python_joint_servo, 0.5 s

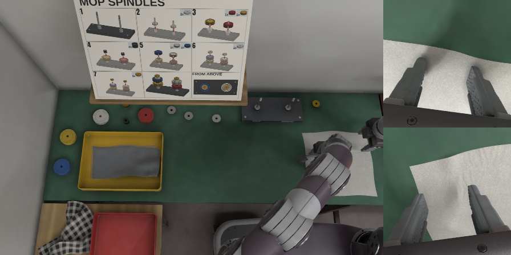R joints 23 43 19 95 0 23 -108, 433 -346 60, 0 0 -100, -100 8 0, 55. L joints -48 53 30 62 0 35 -46, 377 -164 13, 0 0 -100, 100 -8 0, 56. Torso joints 738. Base. Camera 114 309 1287, 32 -2 -95, -7 -100 -1
right.servo_j([0.394, 0.749, 0.339, 1.650, -0.007, 0.406, -1.880])
right.gripper.move(0.055)
left.servo_j([-0.840, 0.934, 0.519, 1.080, -0.004, 0.610, -0.808])
left.gripper.move(0.056)
torso.move(0.738)
base.move(0.000, 0.000, 0.000)

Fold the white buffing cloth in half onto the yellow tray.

right.servo_j([0.395, 0.743, 0.343, 1.658, -0.008, 0.400, -1.880])
left.servo_j([-0.831, 0.928, 0.529, 1.093, -0.006, 0.601, -0.814])
